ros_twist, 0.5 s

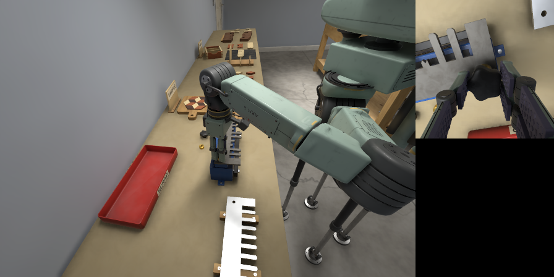R 610 -65 133, 0 0 -100, 70 71 0, 36. Base. Camera 776 344 565, -22 -73 -65, -93 36 -8

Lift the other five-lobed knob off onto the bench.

twist: {linear: {x: 0.000, y: 0.000, z: 0.000}, angular: {x: 0.00, y: 0.00, z: 2.00}}
gripper: {position: 0.000}
cmd_vel: {linear: {x: 0.000, y: 0.000}, angular: {z: 0.000}}
